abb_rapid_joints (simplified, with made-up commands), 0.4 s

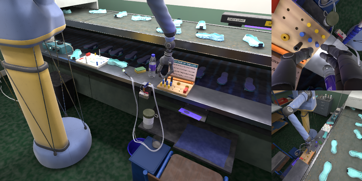R joints 60 93 -108 82 -45 10 -29, 322 -918 839, -4 6 -100, -35 93 7, 21, tips 0 -22 177, 15 21 178, -15 21 178. Torso joints 914. Base. Camera -1011 -1080 1562, 80 24 -55, 30 -96 1
MoveAbsJ [60.3,93.5,-108.4,82.1,-45.0,10.4,-29.2], v10, fine, tool0;
g_MoveTo 20.7;
Set_thumb [0.0,-22.2,176.7];
Set_index [15.2,21.1,177.7];
Set_middle [-15.2,21.0,177.8];
Set_torso [914.5];
Set_base [0.0,0.0,0.0];

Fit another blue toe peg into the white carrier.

MoveAbsJ [58.7,91.6,-109.6,80.6,-42.1,11.0,-28.3], v60, fine, tool0;
g_MoveTo 20.3;
Set_thumb [0.0,-22.1,176.7];
Set_middle [-15.2,20.7,177.8];
